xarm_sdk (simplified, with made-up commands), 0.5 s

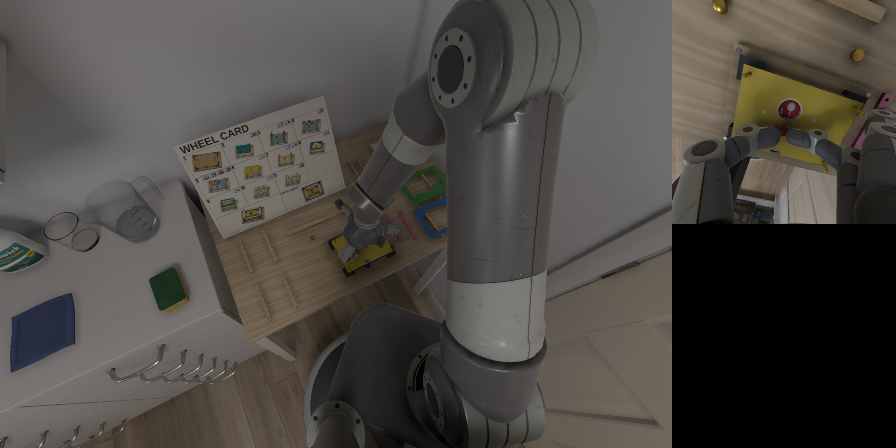R 358 233 40, 0 0 -100, 88 -47 0, 6, tips 0 -17 158, 30 113 167, 0 13 161, -30 116 164. Base. Head 20 62. Camera 0 179 860, 44 16 -88, 35 -94 0
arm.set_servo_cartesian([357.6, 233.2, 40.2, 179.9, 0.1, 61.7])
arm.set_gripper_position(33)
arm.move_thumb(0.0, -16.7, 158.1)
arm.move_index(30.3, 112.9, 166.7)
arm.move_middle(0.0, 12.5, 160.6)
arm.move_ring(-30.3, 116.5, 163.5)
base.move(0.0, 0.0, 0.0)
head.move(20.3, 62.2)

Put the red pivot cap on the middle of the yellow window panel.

arm.set_servo_cartesian([357.6, 233.2, 38.7, 179.8, 0.1, 61.7])
arm.set_gripper_position(34)
arm.move_thumb(0.0, -18.2, 158.1)
arm.move_index(30.3, 113.9, 166.7)
arm.move_middle(0.0, 12.8, 160.2)
arm.move_ring(-30.3, 116.1, 163.8)
base.move(-0.1, 0.0, 0.0)
